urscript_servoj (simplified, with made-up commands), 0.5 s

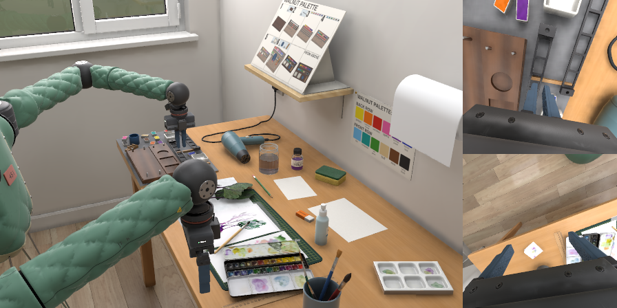R joints 98 85 -82 110 96 -105 25, 608 -608 190, 0 0 -100, 0 100 0, 110. L joints 93 63 -92 113 91 -89 -33, 707 350 51, 0 0 -100, 99 12 0, 12. Torso joints 455. Base. Camera 483 -1450 857, 21 88 -43, 97 -24 -2
right: servoj([1.7167, 1.4894, -1.4359, 1.9149, 1.6771, -1.8270, 0.4398])
right: rq_move(0)
left: servoj([1.6169, 1.0999, -1.6077, 1.9673, 1.5894, -1.5621, -0.5835])
left: rq_move(228)
set_torso([0.455])
set_base([0.000, 0.000, 0.0000])

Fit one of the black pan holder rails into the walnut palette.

right: servoj([1.7176, 1.4893, -1.4357, 1.9148, 1.6771, -1.8270, 0.4400])
left: servoj([1.6103, 1.1008, -1.6100, 1.9676, 1.5816, -1.5546, -0.5839])
set_base([0.000, 0.000, -0.0003])
